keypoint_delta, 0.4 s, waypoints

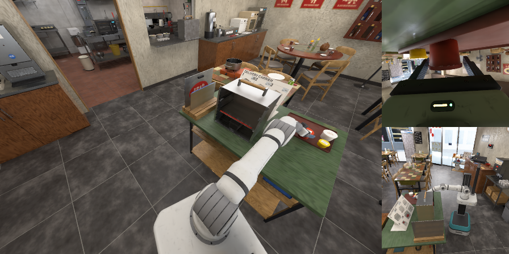R 825 661 616, 90 43 11, -12 1 99, 88. Base. Head -25 45. Camera 713, 0 71 71, 100 0 0

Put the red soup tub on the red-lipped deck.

R499500500499501512502501489 B500500500 E501500
